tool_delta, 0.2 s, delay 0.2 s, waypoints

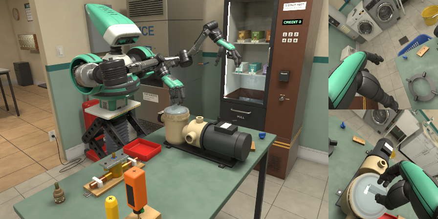R 50 349 1098, 2 100 -3, 76 -3 -65, 22, tips 15 25 124, 24 61 126, 5 62 125, -10 41 58, -22 41 53. L 329 204 1266, -1 100 0, -84 -1 54, 96, tips 15 12 123, 23 -106 124, 6 -106 125, -10 -40 66, -21 -39 60. Base. Camera 573, -1 33 94, 100 4 0

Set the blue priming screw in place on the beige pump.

R500501470500500500506t501500500i500507500m501505500r500499505l501499505 L500500500501499500500t500500500i500500500m500500500r500501500l500500500 B500501500
